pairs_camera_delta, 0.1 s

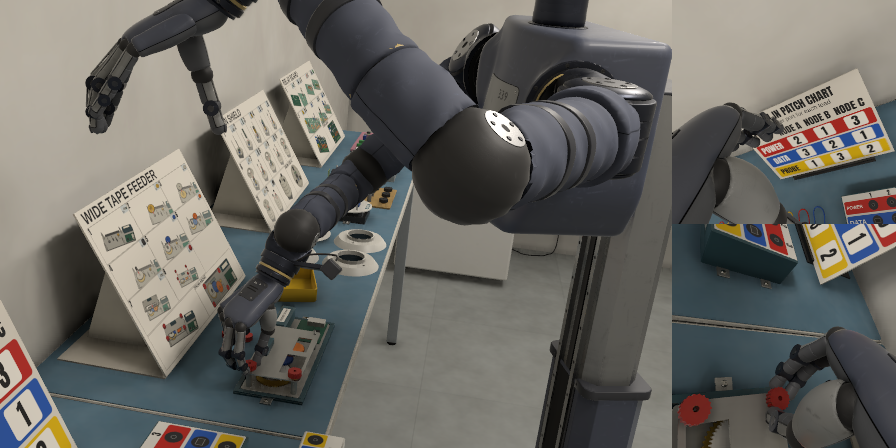R -137 220 1249, -6 94 35, -70 21 -68, 13, tips 14 33 123, 23 62 125, 6 60 124, -10 42 56, -22 42 51. L -182 -107 815, -7 94 35, 99 3 12, 96, tips 15 12 123, 21 -106 124, 4 -106 125, -13 -107 122, -28 -104 102. Base. Camera 699, 7 -93 -35

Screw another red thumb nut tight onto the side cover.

R: position x=+0 y=+0 z=-2 rotation rx=-1.9 ry=+25.6 rz=+10.0 grip=-13 thumb thumb_x=+3 thumb_y=+17 thumb_z=-6 index index_x=-1 index_y=-9 index_z=-3 middle middle_x=+0 middle_y=-7 middle_z=-4 ring ring_x=+0 ring_y=+2 ring_z=-1 little little_x=+0 little_y=+0 little_z=+0 | L: position x=+0 y=+1 z=-1 rotation rx=+0.0 ry=-0.1 rz=+0.2 | base forward=+0 left=+0 turn_left=+0.0
